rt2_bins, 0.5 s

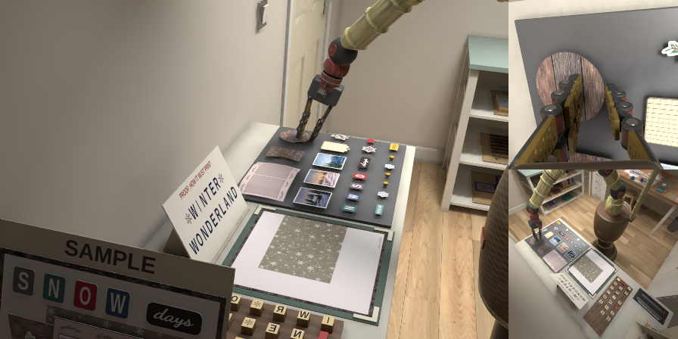R 707 -346 36, 30 0 -96, -95 2 -30, 26. Base. Camera 415 1258 729, 24 -86 -45, -96 -29 4

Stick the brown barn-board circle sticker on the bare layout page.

0 130 128 135 128 128 128 205 128 128 128
